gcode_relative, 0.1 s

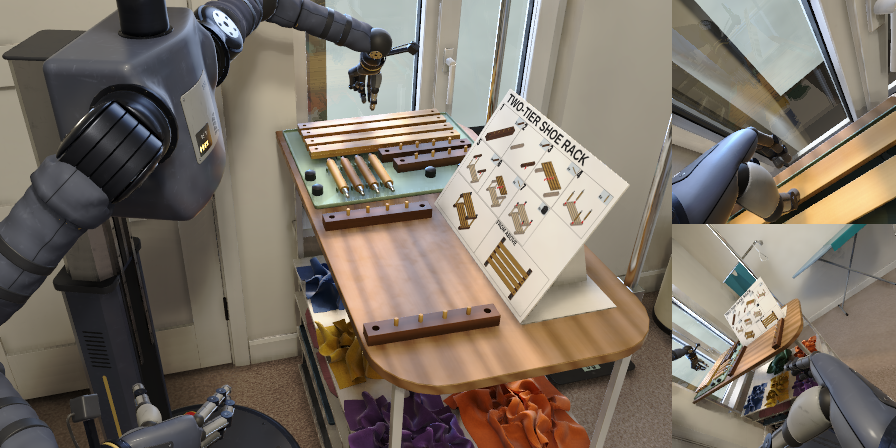R 165 -347 105, -20 95 -24, 98 17 -14, 96, tips 15 -12 123, 21 106 124, 4 106 125, -13 107 122, -28 104 102. L 337 754 79, 0 0 -100, 35 -93 0, 36, tips 15 -22 124, 24 -72 125, 6 -73 125, -10 -40 66, -21 -39 60. Base. Camera 457 -968 806, -10 83 -55, 99 12 -1

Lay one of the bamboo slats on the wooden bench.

T2 G91 G1 X0.9 Y-0.4 Z-4.2 A0.0 B0.0 C0.0 S35.8
